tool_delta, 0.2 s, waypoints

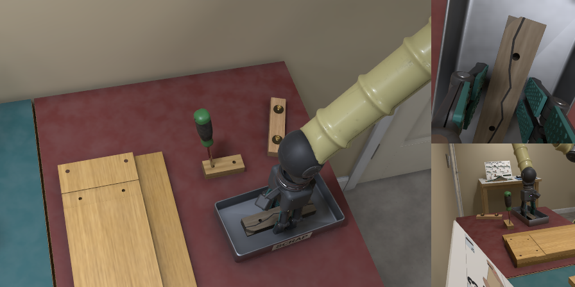R 223 1071 568, 0 100 0, -37 0 93, 48. Base. Camera 1099, 7 82 57, 100 -8 0

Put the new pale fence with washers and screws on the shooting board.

R500500499500500500500 B500500500
